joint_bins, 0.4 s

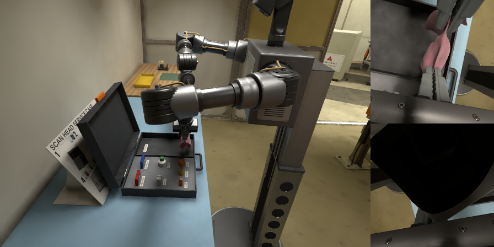R joints 96 9 -102 118 -68 -1 100, 398 -18 176, -3 17 -99, 99 13 0, 3. L joints 86 25 -105 127 -54 -19 101, 388 53 128, 5 -41 -91, -99 -13 1, 3. Torso joints 849. Base. Camera 284 967 697, 10 -87 -47, -99 -13 3

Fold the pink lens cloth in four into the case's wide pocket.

111 121 114 67 140 134 63 0 112 130 121 85 146 135 92 11 128 128 128 128
